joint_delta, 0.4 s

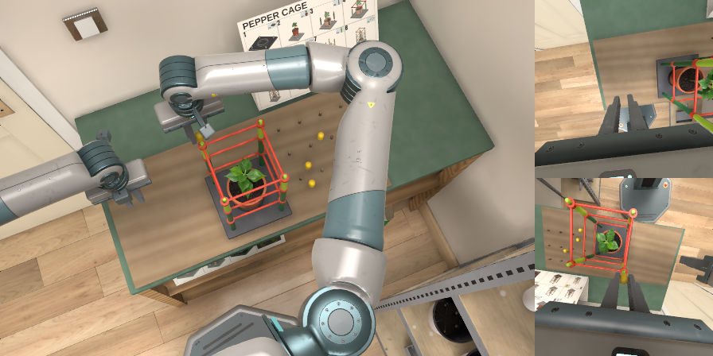R joints 92 47 -91 112 -89 90 74, 566 -244 380, 0 0 -100, 17 99 0, 18. L joints 98 8 -112 99 95 -68 78, 546 -42 287, 0 0 -100, -17 -99 0, 18. Torso joints 911. Base. Camera 114 -140 1428, 26 -16 -95, -54 -84 0

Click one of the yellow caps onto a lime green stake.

R494500498501494495501482 L500501500500500500500500 B500500500
